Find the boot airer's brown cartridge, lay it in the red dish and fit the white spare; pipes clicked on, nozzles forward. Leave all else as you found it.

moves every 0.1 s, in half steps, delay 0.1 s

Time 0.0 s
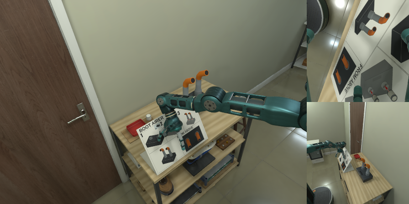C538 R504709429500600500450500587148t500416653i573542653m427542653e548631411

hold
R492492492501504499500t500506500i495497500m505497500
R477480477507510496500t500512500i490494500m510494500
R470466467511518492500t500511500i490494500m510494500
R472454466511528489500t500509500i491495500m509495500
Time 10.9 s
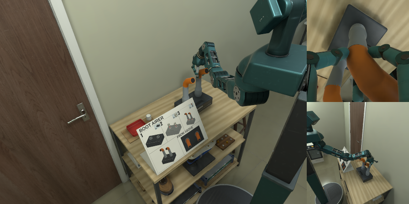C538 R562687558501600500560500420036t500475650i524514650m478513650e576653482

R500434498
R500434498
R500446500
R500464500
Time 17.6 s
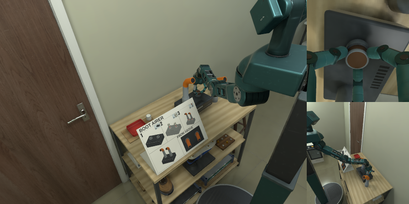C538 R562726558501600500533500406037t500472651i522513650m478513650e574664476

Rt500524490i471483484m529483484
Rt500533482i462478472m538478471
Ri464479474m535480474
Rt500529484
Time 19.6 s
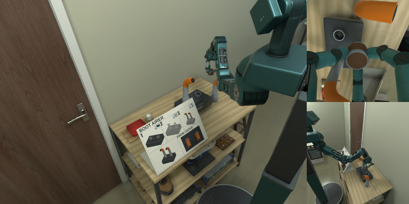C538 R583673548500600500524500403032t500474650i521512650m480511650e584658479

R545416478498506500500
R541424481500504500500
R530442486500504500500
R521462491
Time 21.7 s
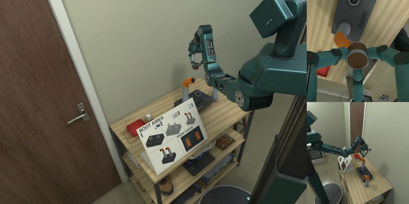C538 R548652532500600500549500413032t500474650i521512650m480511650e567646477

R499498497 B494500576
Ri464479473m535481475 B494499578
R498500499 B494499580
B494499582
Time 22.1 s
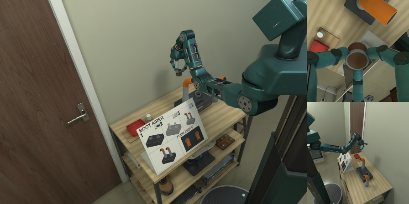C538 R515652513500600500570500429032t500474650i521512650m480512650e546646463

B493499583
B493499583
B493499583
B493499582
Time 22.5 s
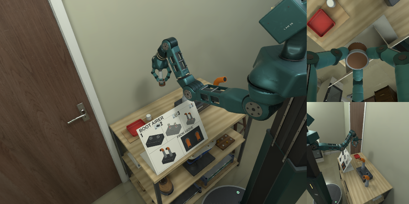C538 R489652486500600500586500449032t500474650i521512650m480512650e531646446

B494499580
B494499578
B494499575
B494499572
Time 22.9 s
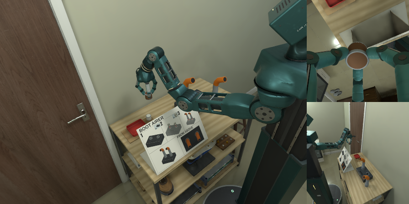C538 R471653456500600500596500471032t500474650i521512650m480512650e522646427

B495499568
B495499563
Rt500528485m535481475 B496499558
Rm535481475 B496499553
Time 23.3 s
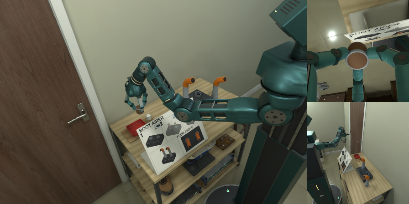C538 R462652429500600500600500490032t500474650i521512650m480512650e518646410

R500500502m535481475 B496499548
Rm535481475 B497499542
Rm535481475 B498499535
Rm535481475 B498499529
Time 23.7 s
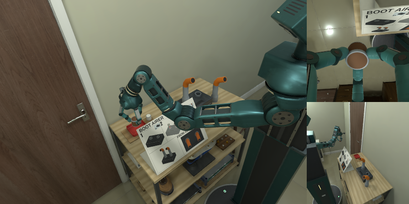C538 R460652410500600500600500503032t500474650i521512650m480511650e517646399

Rm535481475 B498499522
R500500502m535482475 B499499515
Rm535482475 B500499507
Rm535482475 B503499502
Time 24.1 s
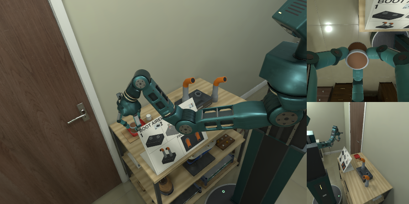C538 R459652404500600500600500508032t500474650i521512650m480512650e518646395

R500500502m535482475 B511499500
Rm535482475 B521499502
Rm535482475 B532500506
Rm535482475 B541500510
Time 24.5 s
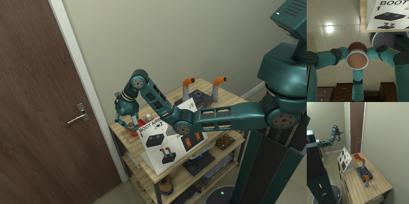C538 R454652401500600500600500507032t500474650i521512650m480512650e511646391

Rm535482475 B549501509
Ri464479472m535482475 B556501509
Rm535482475 B561501507
Rm535482475 B565501506
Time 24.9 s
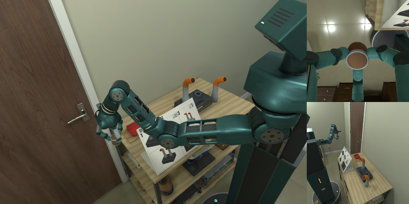C538 R435652383500600500600500508032t500474650i521512650m480512650e493646374

Rm535482475 B567501506
Rm535482475 B566501505
Rm535482475 B565502504
R502498500m535482475 B561502504
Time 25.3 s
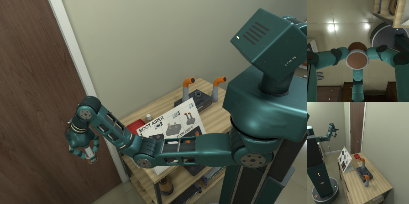C538 R415653365500600500600500509032t500474650i521512650m480512650e477646359

Rm535482475 B556501501
Rm535482475 B550501499
Rm535482475 B542501500
Rm535482475 B532501500
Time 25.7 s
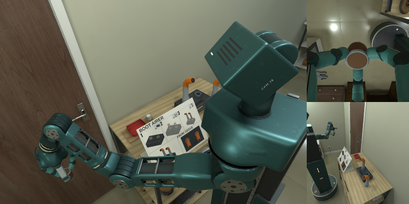C538 R396653346500600500600499510032t500474650i521512650m480512650e455645338

Rm535482475 B522501499
Rm535482475 B512501498
Rm535482475 B504501497
Rm535482475 B503501494
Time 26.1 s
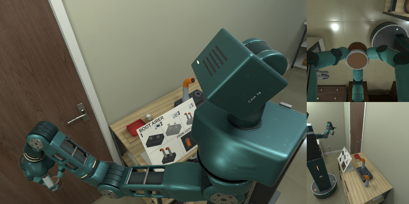C538 R391653341500600500600500509032t500474650i521512650m480512650e450645334

Rm535482475 B507501489
Rm535482475 B511501483
Rm535482475 B515501477
R496502498m535482475 B519501472
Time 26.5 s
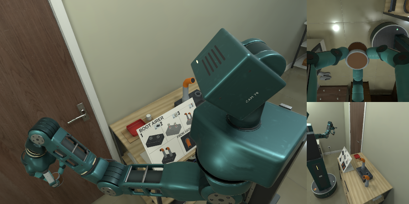C538 R390652345500600500600500506032t500474650i521512650m480512650e448646335

Rm535482475 B522500466
Rm535482475 B525500459
Rm535482475 B529500455
Rm535482476 B533499450
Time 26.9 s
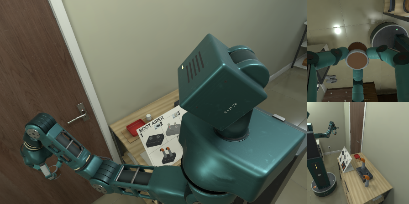C538 R384652355500600500600500495032t500474650i521512650m480512650e440645339

Rm535482476 B536499444
Rm535482475 B539498440
R498500502m535482475 B542498435
R501500504m535482476 B545497431
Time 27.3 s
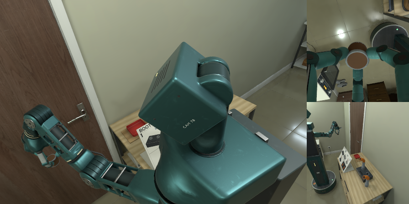C538 R377652369500600500598500480032t500474650i521512650m480512650e432645343

Rm535482476 B547497428
Rm535482476 B549496426
Rm535482476 B551496424
Rm535482476 B554496422
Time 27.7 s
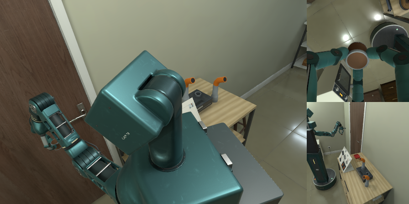C538 R372652394500600500591500458032t500474650i521512650m480512650e419645357

Rm535482476 B555495420
Rm535482476 B557495417
Rm535482476 B558495418
R501500502m535482476 B559494417
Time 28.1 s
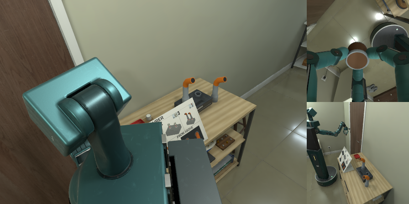C538 R373652419500600500577500437032t500474650i521512650m480512650e409645373

Rm535482476 B559494415
Rm535482476 B559494417
Rm535482476 B560494418
Rm535482476 B560494418
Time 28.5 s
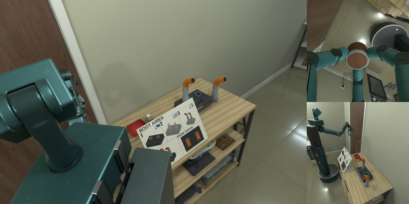C538 R381652443500600500561500420032t500474650i521512650m480512650e405645387

Rm535482476 B560495419
Rm535482476 B559495420
Rm535482476 B559495418
R504500501m535482476 B557495419
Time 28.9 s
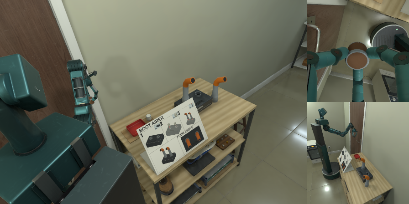C538 R395652469500600500535500406032t500474650i521512650m480512650e403645411

Rm535482476 B556495422
Rm535483476 B555495424
Rm535483476 B553495427
Rm535483476 B550495430
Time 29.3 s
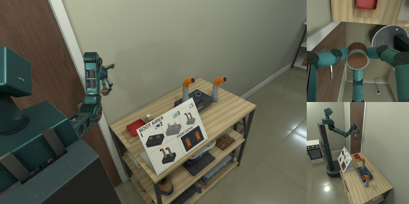C538 R414652487500600500512500401032t500474650i521512650m480512650e407645428

R500500500m535483476 B548496434
Rm535483476 B547496438
Rm535483476 B544496441
Rm535483476 B541497445
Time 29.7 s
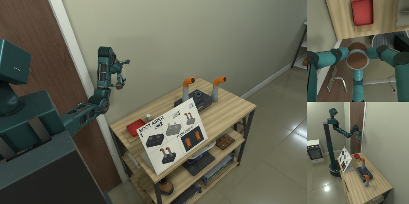C538 R430652497500600500493500400032t500474650i521512650m480512650e412645439

Rm535483476 B538497452
R500498498m535483476 B536498455
Rm535483476 B532498460
Rm535483476 B529498465
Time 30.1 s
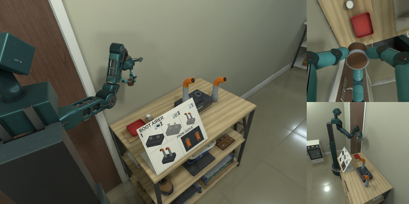C538 R447652504500600500476500403032t500474650i521512650m480512650e419645450

Rm535483476 B525499470
Rm535483476 B522499476
Rm535483476 B518499479
R499498498m535483476 B515499483
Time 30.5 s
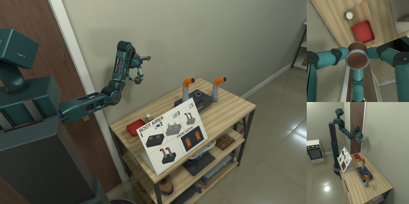C538 R457652507500600500466500406032t500474650i521512650m480512650e425645456

R497500499m535483476 B511499487
Rm535483476 B507499492
Rm535483476 B503499496
Rm535483476
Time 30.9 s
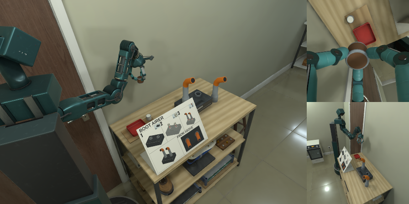C538 R460653509500600500463500407032t500474650i521512650m480512650e427646459

Rm535483476
Rm535483476
Rm535483476
Rm535483476
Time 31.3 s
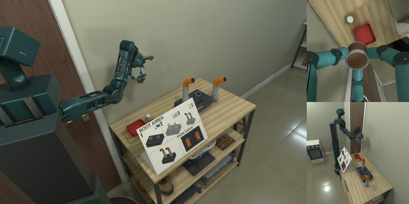C538 R460653508500600500463500407032t500474650i521512650m480512650e427646460

Ri464479471m535483476
Rm535483476
Rm535483476
Rm535483476
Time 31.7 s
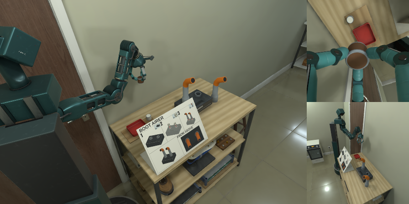C538 R461653508500600500463500407032t500474650i521512650m480512650e427646459

Rm535483476 B500500500
R496514497m535483476
R490538494m535483476
R481564489m535483476
R474586483m535483476
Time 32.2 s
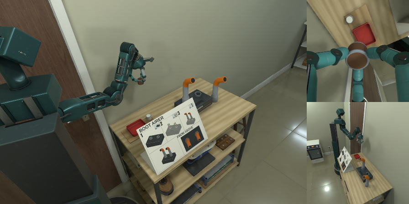C538 R459658507500600500463500407032t500474650i521512650m480512650e425653457

R474600481m535483476
R473604480m535483476
R471604481m535483476
R471604481500502500500m535483476
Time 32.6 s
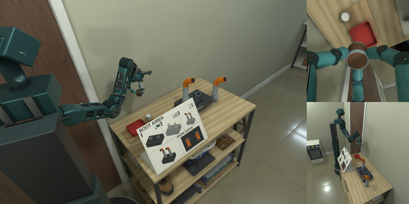C538 R453680503500600500463500407032t500474650i521512650m480512650e417672450

R473606480m535483476
R473606480m535483476
R473604480m535483476
R473604480i464479471m535483476
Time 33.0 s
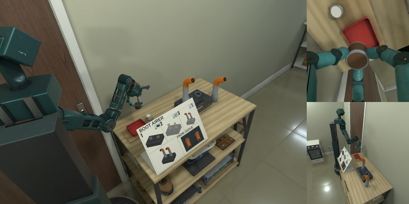C538 R447703498500600500462500407032t500474650i521512650m480512650e407687439

R474602481m535483476
R477596484m535483476
R483580488m535483476
R490558494t500528486m535483476
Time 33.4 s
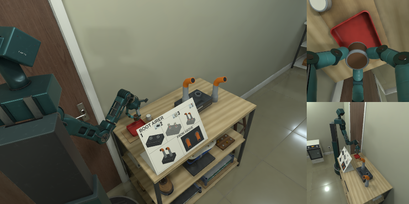C538 R442725494500600500462500408032t500474650i521512650m480512650e399695430

R495534498m535483476
Rm535483476
R500502500m535483476
Rm535483476
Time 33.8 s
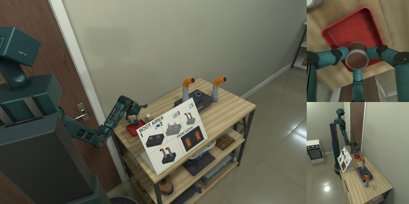C538 R441731494500600500462500407032t500474650i521512650m480512650e397696428

Rm535483476
R500510500m535483476
R500528500m535483476
R500540500m535483476
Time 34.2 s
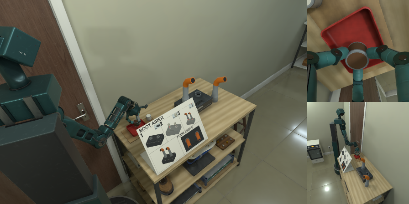C538 R441733494500600500462500407032t500474650i521512650m480512650e397696428

R500540500m535483476
R499532498m535483476
R499524498t500527486i465479473m534483477
R500514500t500513495i481489490m518492492
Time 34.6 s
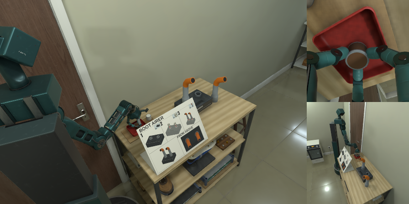C538 R441742494500600500462500408032t500474650i521512650m480512650e396697426

Rt500499500i499500500m501500500
R500500500i501500500m499500500
Rt500499500i501500500m499501500
Rt500499500i501500500
Rt500497500i502501500m498501500
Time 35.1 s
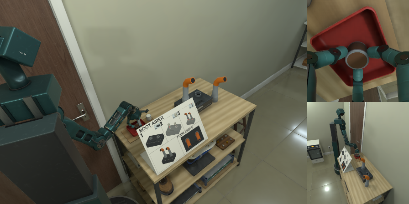C538 R441742494500600500462500407038t500471651i523513651m478513651e396697426

Rt500497500
hold
Ri503502500m496502500
Rt500498501i504502501m495503501
Rt500498501i504503501m495503501
Rt500497501i503502501m496502501
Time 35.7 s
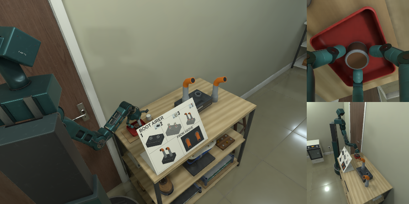C538 R441742494500600500462500408047t500468651i527516651m473516651e396697426

Ri502501501m498501501
hold
Rt500499501i502501501m498501501
R500486500t500496500i504502500m496502500
R500466500t500496500
R514454516502502499500
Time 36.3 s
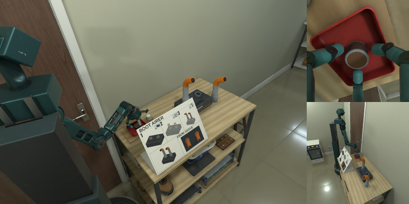C538 R441741494500600500462500407055t500464653i531518652m469518653e396697426

R533456537
R549470557502502499500
R559486569503502496500
R561496573503502496500
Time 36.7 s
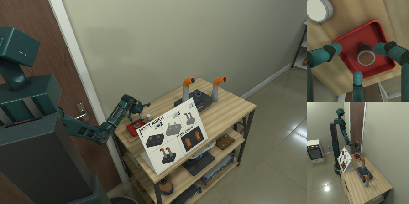C538 R449732503501600501461502408061t500461652i533519652m466519652e404689437

R559498569505502497500
R548498555
R531498538503500496500
R517500521503500496500
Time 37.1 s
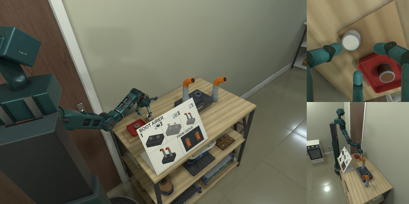C538 R461732517502600503460504409061t500461652i533519652m466519652e413677447

R506500508
hold
hold
R499504498
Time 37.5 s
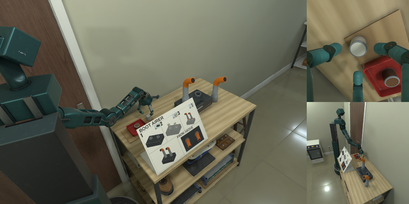C538 R462732519503600504460505409061t500461652i533519652m466519652e413677448

R498518501t500502500i499500500m501499500
R497532504t500509498i489494497m511494497
R497534504t500502500i499499500m502499500
R498532501t500504499i495497499m506497499
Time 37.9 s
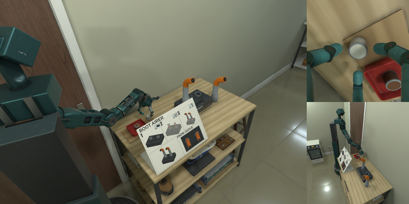C538 R462736519503600504460505409056t500464652i531518652m469518652e413677448

R500530500t500515495i483490493m518490493
R500526500t500503499i496498499m504498499
R499516498t500496502i505503502m495503502
R498510496t500491503i510506504m489506504
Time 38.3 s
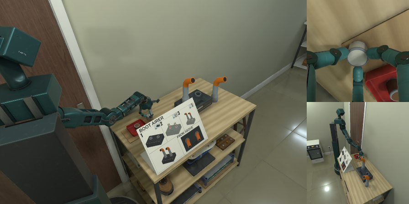C538 R462742519503600504460505409033t500474649i521512649m479512649e414676449

Rt500493503
Rt500501501i499500501m501499501
Rt500508500i493496500
Rt500507499i491495500m505497500
